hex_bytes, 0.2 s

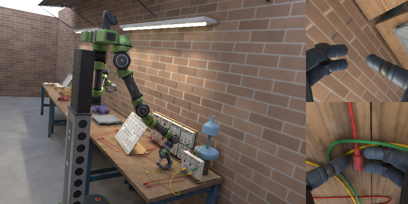R 192 805 1611, 9 98 -15, 86 1 52, 18, tips 0 -18 129, 12 17 131, -12 17 130. L -355 388 2359, 64 66 39, -77 55 34, 24, tips 0 21 130, 12 -20 131, -12 -20 131. Base. Camera 808, 2 19 98, 99 -13 0

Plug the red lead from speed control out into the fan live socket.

800800800800800800E4C8008008008007D28008007C980B7FF7FF804800800800CF6800800800800800800800800800800800800
